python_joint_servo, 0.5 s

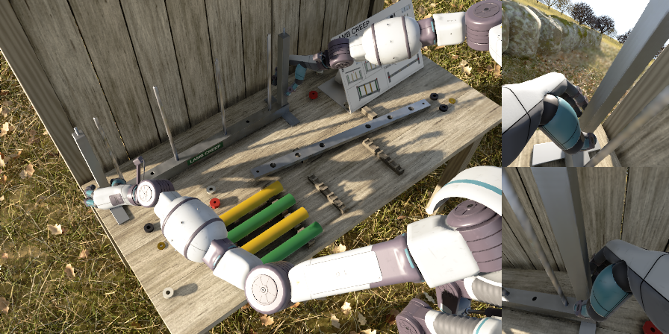R joints 112 33 -105 78 59 -22 88, 942 -39 126, 8 61 -79, 99 -13 0, 46, tips 21 24 153, 30 91 155, 6 91 154. L joints 70 43 -27 57 5 -40 119, 979 687 116, 81 -10 -58, -13 -99 0, 44, tips 21 -26 153, 34 -90 155, 9 -90 154. Torso joints 421. Base. Camera -1 826 1326, 49 -36 -80, -63 -78 -4
right.servo_j([1.946, 0.581, -1.840, 1.353, 1.033, -0.390, 1.541])
right.gripper.move(0.046)
right.move_thumb(0.021, 0.024, 0.153)
right.move_index(0.030, 0.091, 0.155)
right.move_middle(0.006, 0.091, 0.154)
left.servo_j([1.214, 0.752, -0.467, 0.997, 0.085, -0.693, 2.069])
left.gripper.move(0.044)
left.move_thumb(0.021, -0.026, 0.153)
left.move_index(0.034, -0.090, 0.155)
left.move_middle(0.009, -0.090, 0.154)
torso.move(0.421)
base.move(0.000, 0.000, 0.000)

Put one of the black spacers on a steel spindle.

right.servo_j([2.046, 0.659, -1.875, 1.420, 1.167, -0.409, 1.454])
left.servo_j([1.065, 0.850, -0.408, 1.211, 0.109, -0.771, 2.118])
left.gripper.move(0.045)
left.move_index(0.034, -0.091, 0.155)
left.move_middle(0.009, -0.091, 0.154)
